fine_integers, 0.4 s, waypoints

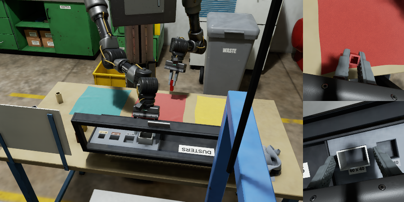R 692 -106 104, 40 -15 -91, -35 -94 0, 73. L 336 113 108, 33 -26 -91, -62 -79 0, 15. Base. Camera 1502 -243 884, -79 16 -60, 20 98 0
69173,-10635,10351,29487,-5272,6549,7252,33601,11317,10820,27755,-9563,6182,1543,0,0,0

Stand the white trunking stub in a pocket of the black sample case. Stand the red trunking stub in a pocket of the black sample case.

61774,-22059,12346,30213,-2669,6662,7252,38489,9285,11660,28165,-8718,6253,1156,3,0,3
